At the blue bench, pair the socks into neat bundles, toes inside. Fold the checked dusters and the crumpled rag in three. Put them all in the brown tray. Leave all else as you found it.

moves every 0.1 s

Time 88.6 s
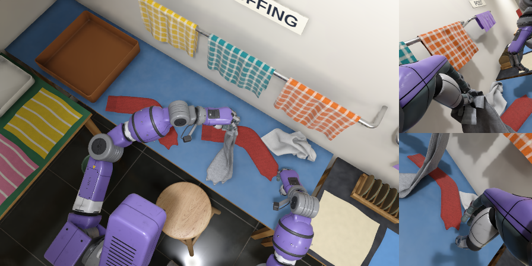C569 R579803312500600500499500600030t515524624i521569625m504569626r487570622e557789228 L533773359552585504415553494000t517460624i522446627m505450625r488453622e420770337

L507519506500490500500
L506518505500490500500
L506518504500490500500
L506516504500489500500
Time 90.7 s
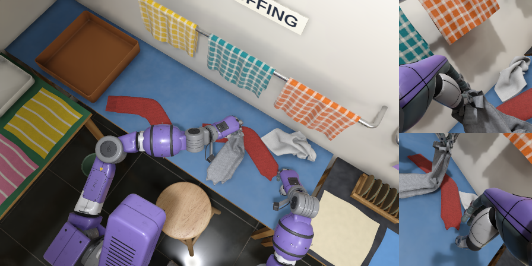C569 R579803312500600500499500600030t515524624i521569625m504569626r487570622e557789228 L540795365543587526425550456000t516460624i522446627m505450625r488453622e425769335

L497499492499498502500
L495498487499497502500
L494498485498497502500
L494499484498497503500
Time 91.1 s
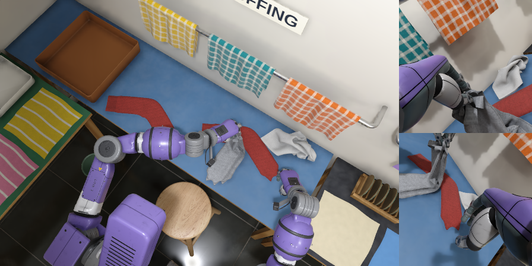C569 R579803312500600500499500600030t515524624i521569625m504569626r487570622e557789228 L538795360540588525426547453000t516460624i522446627m505450625r488453622e425767335

L494500484498497503500
L494500484498496503500
L493500484498496503500e501490497
L494500484497497504500
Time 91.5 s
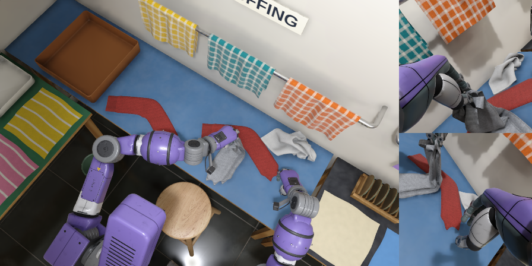C569 R579803312500600500499500600030t515524624i521569625m504569626r487570622e557789228 L535795354536590525426543448000t516460624i522446627m505450625r488453622e424764335

L494502485497498504500
L494505485497498504500
L493508486497497503500
L494509486497497503500
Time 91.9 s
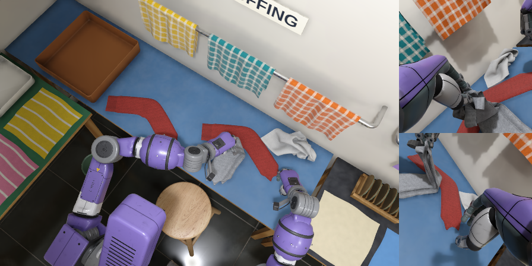C569 R579803312500600500499500600030t515524624i521569625m504569626r487570622e557789228 L532797347530593522427537443000t516460624i522446627m505450625r488453622e424763334

L494510486498497504500
L494511486498497504500
L494511487497497503500
L494512487497498503500
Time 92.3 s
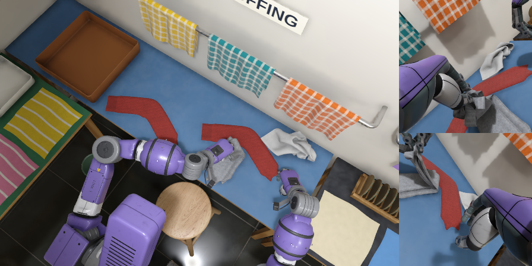C569 R579803312500600500499500600030t515524624i521569625m504569626r487570622e557789228 L529801342524595520428532439000t516460624i522446627m505450624r488453622e425763334

L494512487497498504500e503497498
L495512488497497504500
L495510489497497503500
L494512488497498503500m500510495
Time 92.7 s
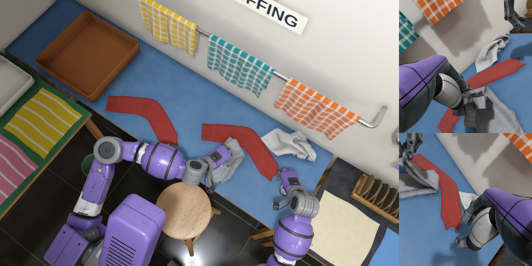C569 R579803312500600500499500600030t515524624i521569625m504569626r487570622e557789228 L527806336519597517429526435000t516460624i522447627m505450624r488453622e426762333

L494512488497498503500
L495513489497498504500
L495513489497498504500
L495513490498498503500
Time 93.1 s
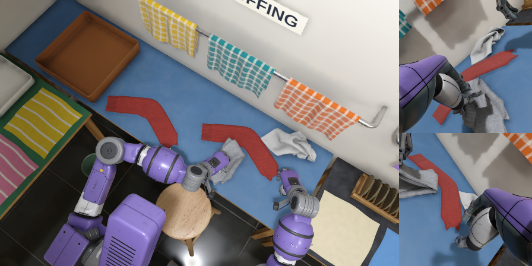C569 R579803312500600500499500600030t515524624i521569625m504569626r487570622e557789228 L524811331514598514429520432000t516460624i523447627m507450625r488453622e428764333

L494513490498498503500
L494514490497498503500
L495514491497498503500
L496514491497499503500e502502500
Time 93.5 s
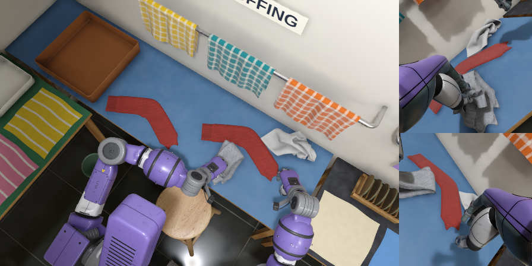C569 R579803312500600500499500600030t515524624i521569625m504569626r487570622e557789228 L522816328511599511431515430000t516460624i523447627m507450625r488453622e429765333

L496514491497499503500e504502499
L495514492497498503500e503504500
L495515493497498503500e503504500
L496513494497499502500
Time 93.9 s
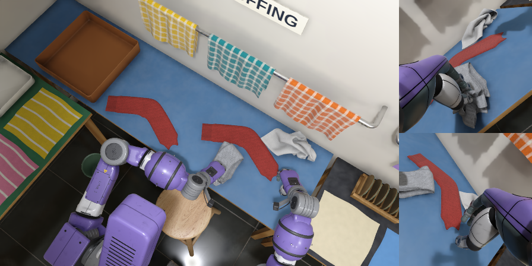C569 R579803312500600500499500600030t515524624i521569625m504569626r487570622e557789228 L520823324506600507432509427000t516460624i523447627m507450625r488453622e430767333

L497512494498499502500
L497511495498499502500
L498508496
hold
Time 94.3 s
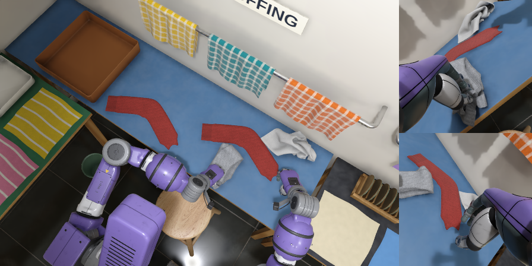C569 R579803312500600500499500600030t515524624i521569625m504569626r487570622e557788228 L518827322503600504432505427000t516460624i523447627m507450625r488453622e431769333

hold
L500500500
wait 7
L499501499t504466481i496525488r499499500
L498501498t502478490i497512495m498502497r499493501
L497501497t500502498i498494498m498488500r499482501
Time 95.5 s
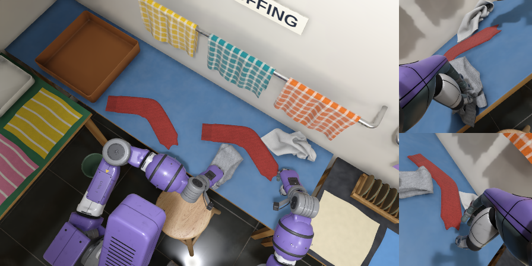C569 R579803312500600500499500600030t515524624i521569625m504569626r487570622e557788228 L518828321504600504432505427000t515460624i522446627m506450625r487451622e431769333

L497500497t500517500i499483499m499482501r500481500
L498500497t500522501i500482500m499484501r500480500
L498500497i501484500m499486501r501489499
L498501497t500507501i500494500m499493500
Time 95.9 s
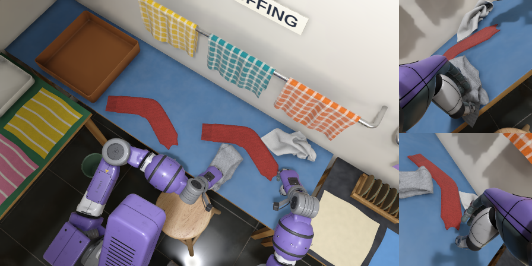C569 R579803312500600500499500600030t515524624i521569625m504569626r487570622e557788228 L517828320503600504432505427034t515478624i521428626m504431625r487428622e431769333

L497501497t500501500i500499499
L497501497t500499500i500501500
L498500497
L498500497
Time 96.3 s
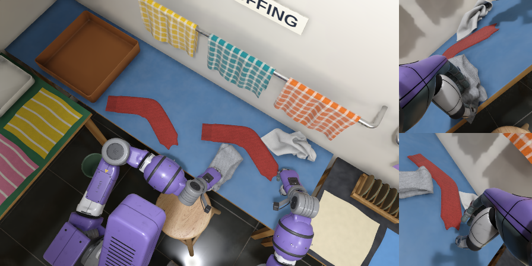C569 R579803312500600500499500600030t515524624i521569625m504569626r487570622e557788228 L516828319504600504432505426037t515479624i521427626m504427625r488427622e431769334

L498500497
L498500498
hold
hold
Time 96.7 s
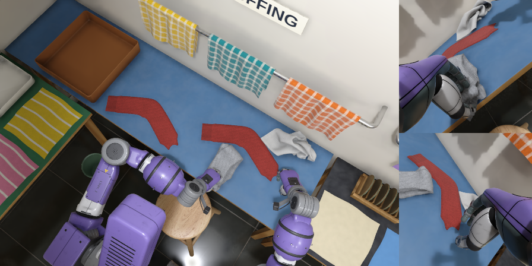C569 R579803312500600500499500600030t515524624i521569625m504569626r487570622e557788228 L515828318504600504432505427037t515479624i521427626m504427625r488427622e430769334

hold
R500502503500504500500t500497500i500503500m500503500r500503500 L500494500499499501500
R499503506500508500500 L500487500498499502500
R499505509500512500500 L499481501498500502500
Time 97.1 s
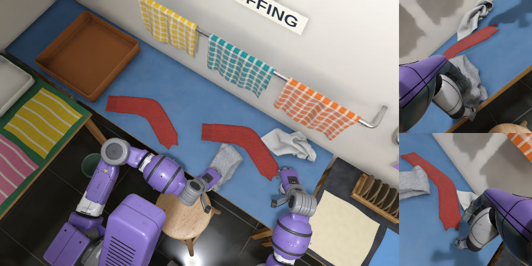C569 R579804314500600500507500600035t515522624i521572625m504572626r487572622e556789228 L515825318502600502433503426037t515479624i521427626m504427625r488427622e430768333

R499506511500515499500 L498479503498500502500e495486498
R499507512500516499500 L498481506498498502500
R498507512500516500500 L498484510499496501500
R499506512500516500500 L498488517499494500500
